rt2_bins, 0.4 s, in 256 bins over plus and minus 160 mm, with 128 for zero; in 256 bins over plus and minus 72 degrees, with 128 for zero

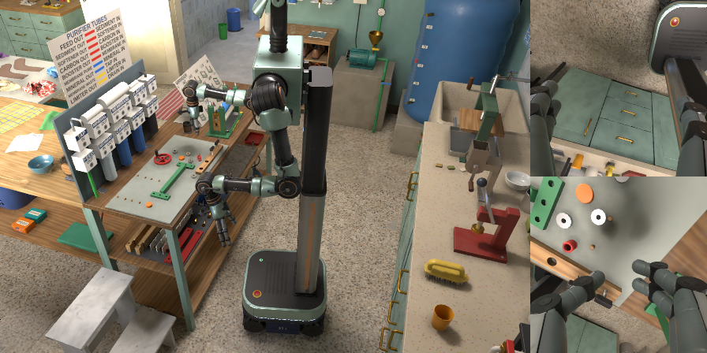R 495 -342 139, 0 -1 -100, 39 -92 1, 30, tips 0 -24 146, 12 23 147, -12 23 147. L 222 313 77, -36 17 -92, -5 -99 -16, 126, tips 0 75 145, 12 -74 147, -12 -74 147. Base. Camera -26 1473 1293, 7 -78 -62, -100 -8 -1

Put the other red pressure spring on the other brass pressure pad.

0 114 186 98 128 128 142 195 128 128 128 128 128 128 128 128 128 128 129 128 128 128 128 0 128 128 128 128 128 128 128 128 128 128 128 128
